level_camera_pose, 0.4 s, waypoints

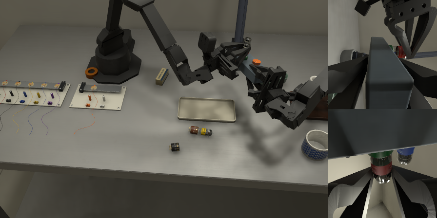R 236 566 805, 87 -23 44, -43 6 90, 21. L 252 615 749, -32 -1 95, 14 -99 4, 33. Camera 786, -1 72 70, 100 2 0
R559642451587477544457506590021 L563654437468499595514401504033

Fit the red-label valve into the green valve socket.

R560641452588480542458505591016 L564654437469499595514401504028
